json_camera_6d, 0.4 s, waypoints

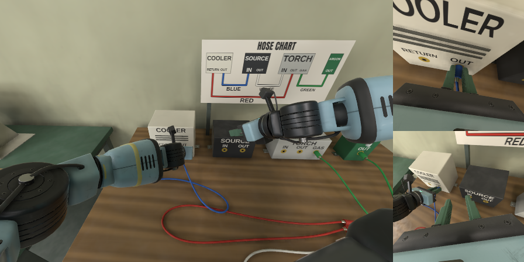R 137 0 527, -39 11 91, 86 -30 41, 32. L -66 86 699, 4 6 100, 100 3 -4, 16. Base. Head -19 37. Camera 1396, 0 -80 -60
{"right": {"position": [0.137, 0.000, 0.527], "rotation": [-0.317, -0.948, -0.026, 0.863, -0.300, 0.406], "gripper": 0.032}, "left": {"position": [-0.066, 0.086, 0.699], "rotation": [0.028, -0.998, 0.058, 0.999, 0.025, -0.043], "gripper": 0.016}, "base": [0.000, 0.000, 0.000], "head": [-0.323, 0.645]}

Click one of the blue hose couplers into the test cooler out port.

{"right": {"position": [0.136, 0.000, 0.527], "rotation": [-0.317, -0.948, -0.026, 0.863, -0.300, 0.406], "gripper": 0.032}, "left": {"position": [-0.066, 0.085, 0.699], "rotation": [0.028, -0.998, 0.055, 0.999, 0.025, -0.043], "gripper": 0.032}, "base": [0.000, 0.000, 0.000], "head": [-0.323, 0.645]}
